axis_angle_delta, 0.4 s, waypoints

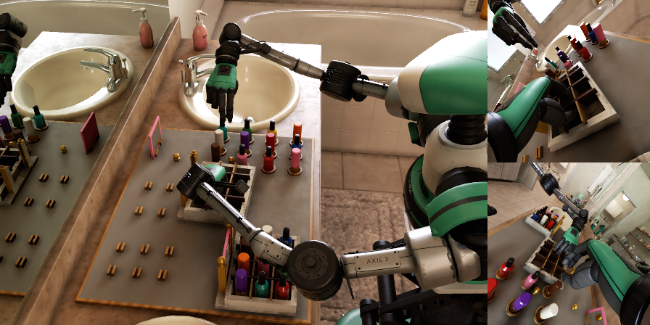R 578 -269 180, -1 30 -95, 2 95 30, 14, tips 15 32 124, 24 61 125, 7 62 125, -10 40 66, -21 39 59. L 578 -81 57, -2 -18 -98, 6 98 -18, 14, tips 15 -32 124, 24 -61 125, 6 -61 126, -10 -40 62, -22 -40 56. Base. Camera 391 873 972, 10 -76 -64, -99 -12 -1

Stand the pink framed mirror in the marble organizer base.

right position: 3.6 -0.8 -0.8; rotation: -0.03 0.00 -1.00 14.3; gripper: 2.2; thumb: 0.0 -0.4 0.0; index: 0.0 0.4 0.0; middle: 0.0 0.4 0.0; ring: 0.0 0.0 -0.1; little: 0.0 0.0 -0.2
left position: 0.2 2.2 4.2; rotation: -0.01 0.99 -0.13 0.6; gripper: 1.4; thumb: 0.0 0.0 0.0; index: 0.0 0.0 0.0; middle: 0.0 0.1 0.0; ring: 0.0 0.0 0.3; little: 0.0 0.0 0.2
base: 0.0 0.0 0.0
